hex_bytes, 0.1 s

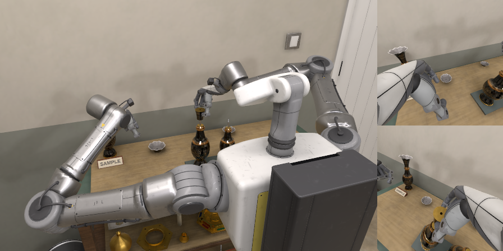R 31 521 1048, -31 94 -14, -44 -1 90, 20, tips 15 25 122, 18 73 123, 7 48 68, -12 46 60. L -213 558 975, 48 87 14, 27 0 -96, 30, tips 14 -19 122, 16 -83 124, 7 -47 80, -11 -44 71. Base. Camera 1593, -1 48 88, 100 3 0

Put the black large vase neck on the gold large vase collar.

7DB80185F800800800F60800800800800800800800800800800800800800800800800800800B59800800800800800800800800800800800800800800800
